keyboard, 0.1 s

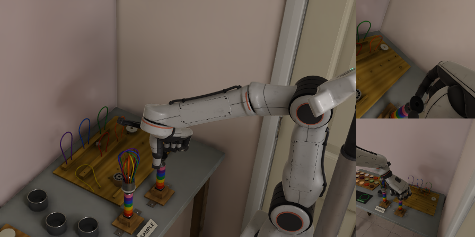R 27 1240 1328, -2 100 -3, 33 4 94, 17, tips 24 40 154, 25 93 156, 9 64 89, -14 61 80, -31 59 72. Base. Camera 1395, 4 63 78, 100 -6 0

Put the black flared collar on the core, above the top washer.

> f5 x15
